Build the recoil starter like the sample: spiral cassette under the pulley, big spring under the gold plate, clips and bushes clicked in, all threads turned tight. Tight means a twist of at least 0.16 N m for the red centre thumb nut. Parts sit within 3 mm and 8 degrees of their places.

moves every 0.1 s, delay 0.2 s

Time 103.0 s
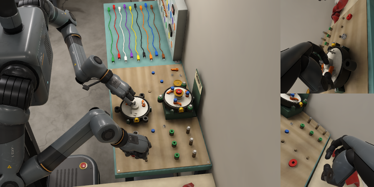C547 R502756410501600500599499511003t518532608i525561609m506544575r487540566e400743377 L491772489542589516430521568009t517472608i526435609m506456575r487460567e415732578

L500503500
L500501500500500500500
hold
hold
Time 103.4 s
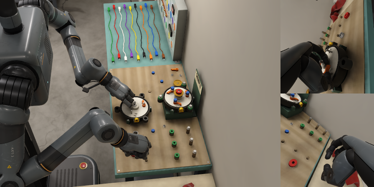C547 R502756410501600500599499511003t518532608i525561609m506544575r487540566e400743377 L491774489543589516431521569009t517471607i526435609m506456575r487460567e414733577

Lt501501501
hold
Lt501502501
hold
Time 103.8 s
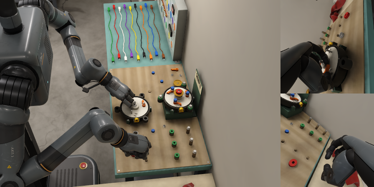C547 R502756410501600500599499511003t518532608i525561609m506544575r487540566e400743377 L491774489543589516431521569009t517471607i526435609m506456575r487460567e414733577

hold
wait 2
Lt500502501
hold
hold
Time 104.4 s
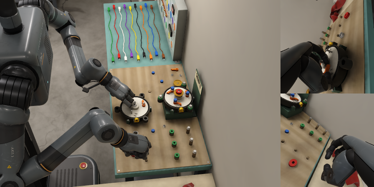C547 R502756410501600500599499511003t518532608i525561609m506544575r487540566e400743377 L491774489543589516431521569009t517471607i526435609m506456575r487460567e414733577

Lt500503501
hold
hold
Lt501500500
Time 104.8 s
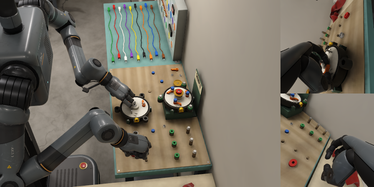C547 R502756410501600500599499511003t518532608i525561609m506544575r487540566e400743377 L491774489543589516431521569009t517472607i526435609m506456575r487460567e414733577

Lt500498500
Li500502500
L499500501t500498499
L499500503t500497499i500503499m500500498r500500498
L499499503t500496500i500503500m500500501r500501500
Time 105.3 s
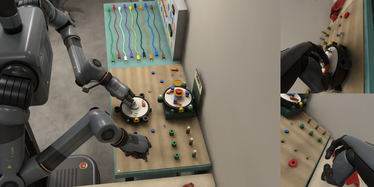C547 R502756410501600500599499511003t518532608i525561609m506544575r487540566e400743377 L491775489543589516431521569009t517472608i525436609m506456575r487460567e414733577

L498499503t500499500i500501500m500501500r500501500e500496504
Lt500498499i500503499m500500498r500500498
Lt500501500i500501500m500499500r500499501
Lt500501500m500500501
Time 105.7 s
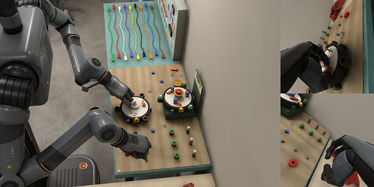C547 R502756410501600500599499511003t518532608i525561609m506544575r487540566e400743377 L490775490543589516431521569005t517469608i525439609m506457575r487460566e413732578

Lt500498499i500503499m500500499r500499500
Lt500496500i500504500m500500501r500500501
Lt500495501i500504501
Lt500496501i500504501r500501501
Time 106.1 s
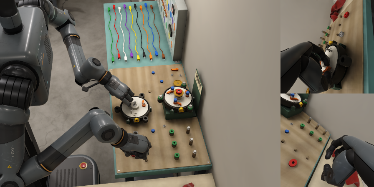C547 R502756410501600500599499511003t518532608i525561609m506544575r487540566e400743377 L490775490543589516431521569003t517469607i525442608m506456574r487459566e413732579

Lt500497500i500504500
Lt500496500i500505500
Lt500501500i500501500
Lt500498498i500502498m500500499r500500499
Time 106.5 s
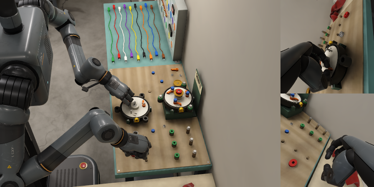C547 R502756410501600500599499511003t518532608i525561609m506544575r487540566e400743377 L490774490543589516431521569000t517465608i525446609m506456575r487460567e413732579

Lt501497497i500503497m500500497r500500497
hold
Lt501495498i500504498m500500497r500500497
Lm500500497r500500497
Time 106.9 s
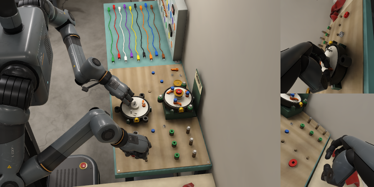C547 R502756410501600500599499511003t518532608i525561609m506544575r487540566e400743377 L490775490543589516431521569000t517465607i525446609m506456573r487460565e413732579

Lm500500497r500500497
Lm500500497r500500497
hold
Lt500498499i500502499
Lt500499500i500501500m500500501r500500501
